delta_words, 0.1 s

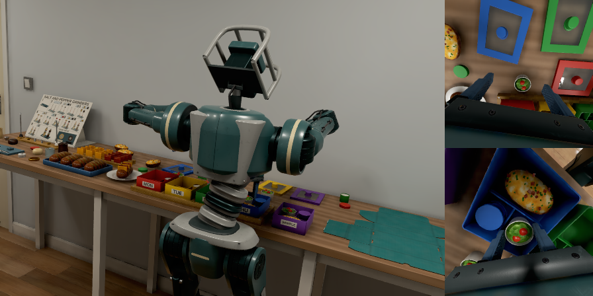R 155 538 1465, -1 100 0, -92 -1 -40, 56. L -154 456 1803, 0 100 0, 83 0 -55, 102. Base. Camera 585, 2 23 97, 100 -10 0

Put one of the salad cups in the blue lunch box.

R right 0 tipaway 0 open 15 L right 0
